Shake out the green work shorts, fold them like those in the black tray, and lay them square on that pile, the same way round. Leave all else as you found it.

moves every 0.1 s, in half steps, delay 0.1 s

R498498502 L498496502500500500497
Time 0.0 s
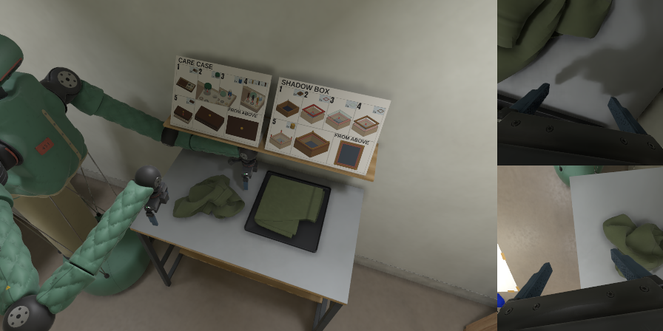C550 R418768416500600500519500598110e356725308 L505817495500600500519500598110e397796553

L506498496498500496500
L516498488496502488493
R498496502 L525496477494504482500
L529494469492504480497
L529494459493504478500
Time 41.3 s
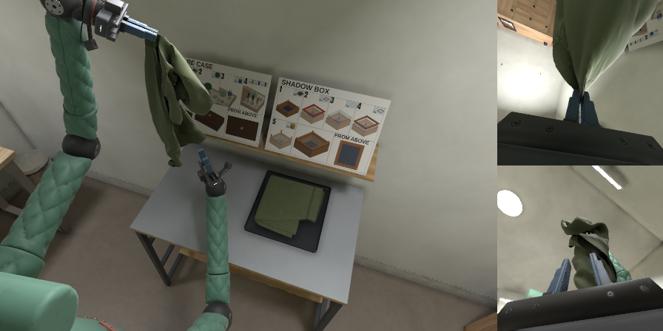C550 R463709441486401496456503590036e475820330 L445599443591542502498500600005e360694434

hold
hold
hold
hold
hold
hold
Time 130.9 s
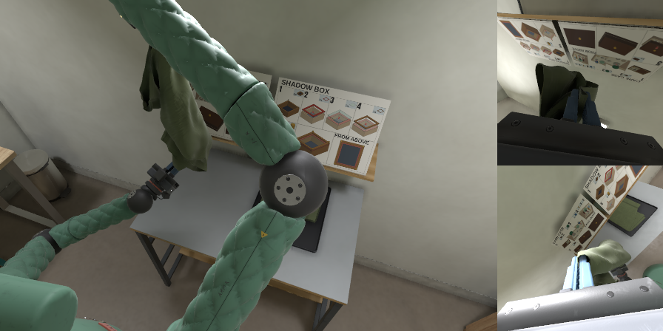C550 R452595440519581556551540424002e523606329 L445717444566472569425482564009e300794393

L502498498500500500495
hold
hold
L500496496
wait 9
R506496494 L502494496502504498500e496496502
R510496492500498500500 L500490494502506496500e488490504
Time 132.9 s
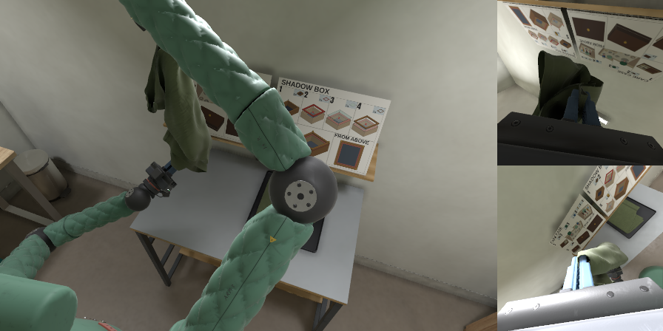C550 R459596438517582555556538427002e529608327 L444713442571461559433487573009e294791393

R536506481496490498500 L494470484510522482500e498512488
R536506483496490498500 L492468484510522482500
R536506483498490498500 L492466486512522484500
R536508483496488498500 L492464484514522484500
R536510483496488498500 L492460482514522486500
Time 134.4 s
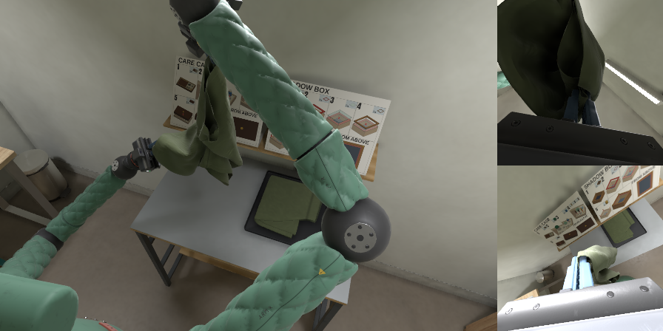C550 R483607428504585552580529447002e552623316 L437682432581441501464453581008e298789396

R516516490498486498500 L492454490526492515500e461422545
R514514492500486496500 L494456492524492515500
R512516492500486496500 L496458492524492515500
R510516490500486498500 L496458490526492515500
R512518490500486498500 L494456492526492515500
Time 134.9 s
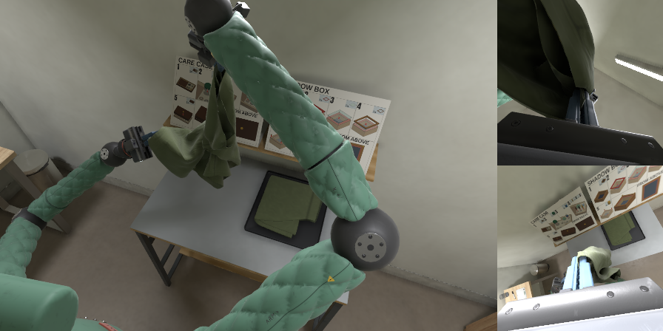C550 R486612427500585552586527457002e557628315 L436671431588452496466432565004e286767407

R512518490500486498500 L496458492526494515500
R510518492500486496500 L498456492526496515500e481424528
R510520492500486496500 L500456492526498517490e487428526
R510520492500486498500 L500458494526500517500e499440524
R510522492500486498500 L500460494526502517500
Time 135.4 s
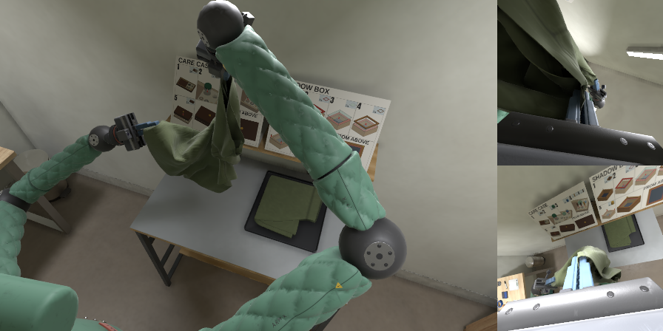C550 R489618426495586552592524468002e562633313 L435661429594466489475415547004e280746413

R510522492500486498500 L502466494526504517500
R510520492500486496500 L502464494526504517500
R508522492500486496500 L504466494526502517500
R506524492500486496500 L504468494526502517500
R508522492500486498500 L502470496524502517500
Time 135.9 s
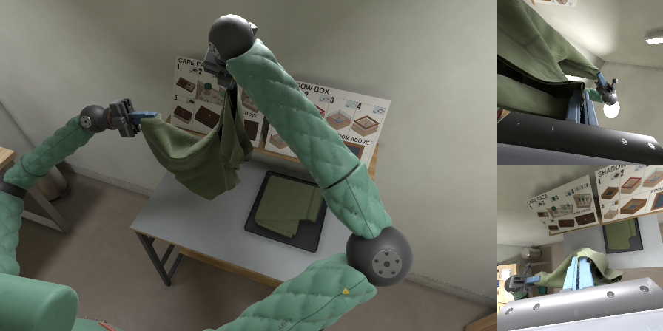C550 R492625425491586550596521481002e566639312 L436652429597486481491404525004e282734418

R508522494502486498500 L502472496524502517500e518458518
R508524494502486498500 L504472498526502517500e518454518
R506524492500486496500 L504474496526502517500
R506522492500486496500 L504474496526502517500
R504524494500486498500 L502474498526502517500
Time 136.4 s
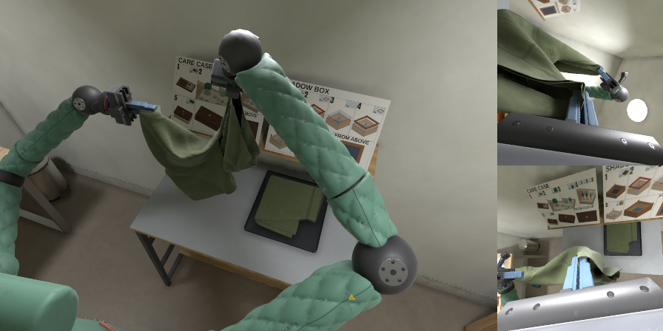C550 R494631424488586550598519491002e570645310 L437647429597502478504400505004e285721422

R504524494502486498500e510522504 L502474498526502517500
R504524494502486496500e508520502 L504474498526502517500
R504522494500486496500e508522504 L504474498526500517500
R504524494500486498500e508524508 L502472500524500517500
R502526494500486498500 L502472500524502517500
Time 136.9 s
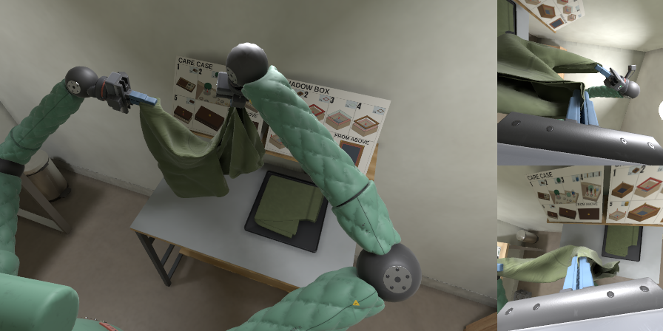C550 R495639423483586548598517505002e573649308 L438641429595523479519404481004e289708425

R502526494502486496500 L504472500526502515500
R502526494502486496500 L504470498526502515500e528452511
R502524494502486498500 L502468500526502517500e526448509
R502524494500486498500 L502466500526502517500e526446507
R502526496500486496500 L502466500526502517500e536452509
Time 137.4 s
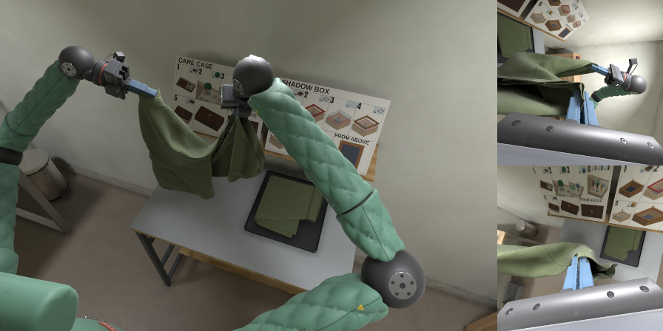C550 R496647423479586547597514517002e576655307 L440634430590540485532414460004e294694426

R500524498500486496500 L504462500524504517500e538452509
R500526496502486496500 L504464502524506517500
R500528496502486498500 L502466500524508517500
R500526494502486498500 L502466500524510517500
R498526496500486496500 L502464500522510519500
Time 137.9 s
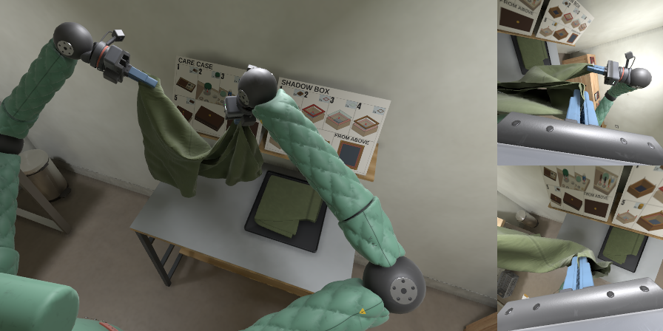C550 R497654422476586545595511528002e578660306 L441626431583554489539428443004e303680428

R498526496500486496500 L504466500522512519500
R498526496502486496500 L502468500520514518500
R498526496502486498500 L502470500520514518500
R496526496502486498500 L502468500518514516500e540452497
R496526496500486496500 L502468500518514516500e542454497
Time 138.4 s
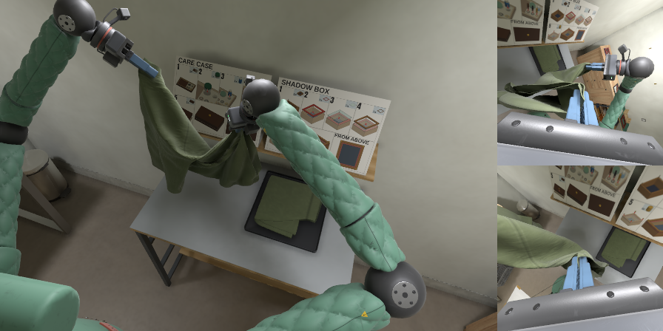C550 R497661422473586543591509540002e580665305 L443619432572569490542446427004e313667427

R496522496500488496500 L500472502516512514500
R496518498500490498500 L500478500514512512500
R496512498502492498500 L498482500510510510500
R494508498 L498486500506506506500
L496492500504502504500
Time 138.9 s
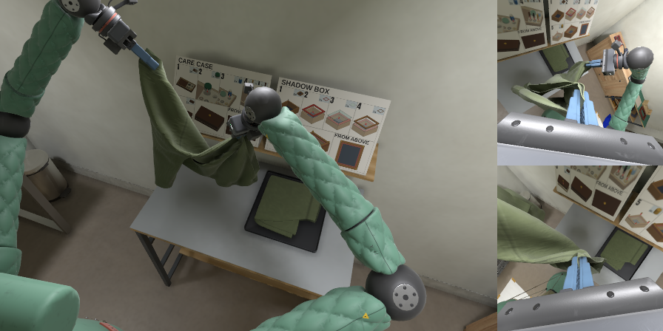C550 R497666422472586542588506547002e581668305 L444614432563577491540458418004e320660426

R494498498500498500500
R496496498
hold
hold
hold
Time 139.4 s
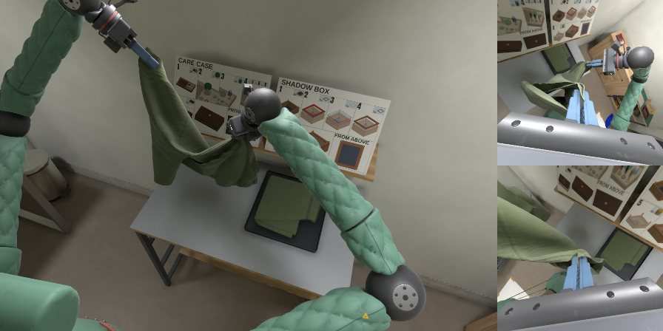C550 R497667422471586541588506547002e581668305 L444614433563578491540459418004e320659426

R496498498500500500518
R496496498
R496496498
hold
R496496498500500498515
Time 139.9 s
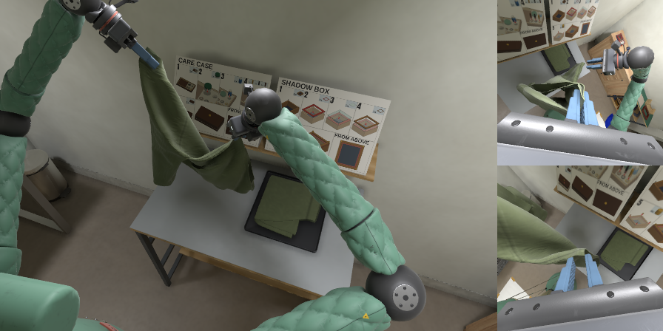C550 R497667422471586541588506547030e581668305 L444614433563578491540459418004e320659426

hold
R496498498500500500500
R502498496502496502500
R512498492506490502503
R524500487510484504500
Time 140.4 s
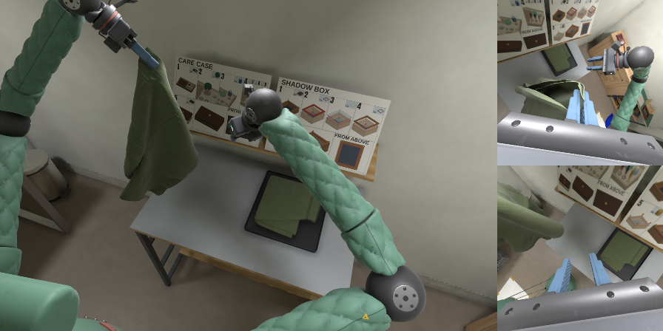C550 R498667422470586542586506550038e582669304 L444614433563578491540459418004e320659426

R536502483512476506503e519538470
R542504481514472508500e521544464
R542506481516470510500e521550464
R538510483518472510500e519550466
R532514485518472512504e517550468
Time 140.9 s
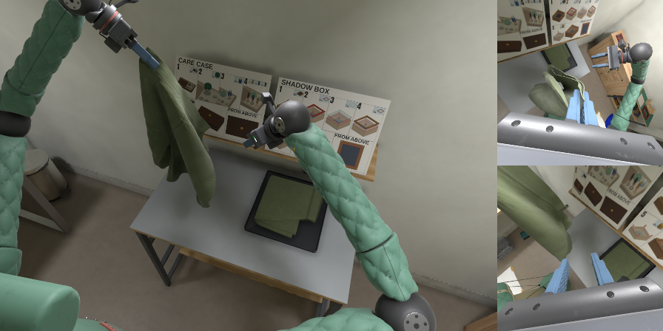C550 R509669417454577543572504569041e588680292 L444614432563578491540459418004e320659426

R524514487518472514500
R516516490518474516500
R506520494518478518500
R498526496517480522500
R492528498517480524500
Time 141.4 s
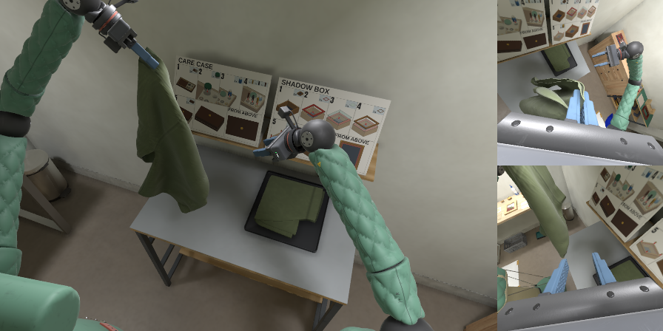C550 R513675416434562542555502584045e591691284 L444614433563578491540459418004e320659426

R490532498515482526503
R488534500515484526500
R488538500515484528500
R490536500515486528500
R490540500515488530500
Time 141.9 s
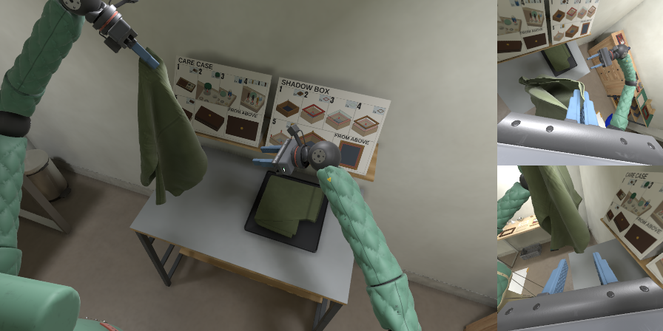C550 R511685416415535538541501591048e592704280 L444614433563578491540459418004e320659426

R488538500515488530500e500550498
R488540500513490530500
R490540500513490532500
R490540502513492532500
R488542502511492532500
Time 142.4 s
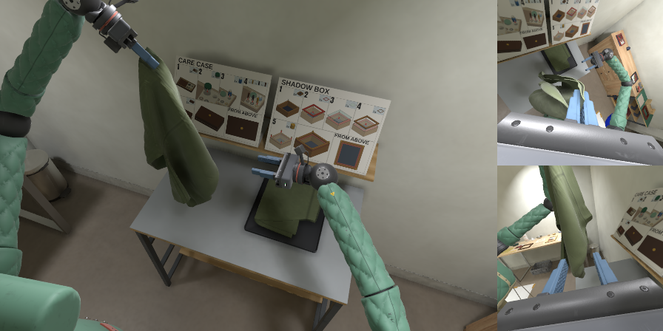C550 R510695416406508534534500594048e592717278 L444614433563578491540459418004e320659426

R488542502511492532500
R488542504511494534500
R488540504509494534500
R488542504509496534500
R488540504509496532500e479572528
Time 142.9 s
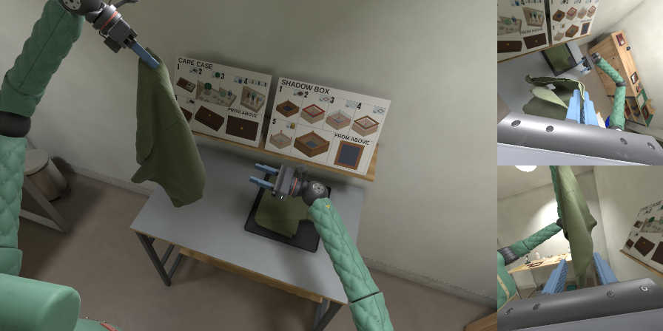C550 R507708418407475528529501596048e589733280 L444614433563578491540459418004e320659426

R488542502507496532500
R488538502507496532500
R490532502505498526500
R492520502504498518500
R494508500502498510500
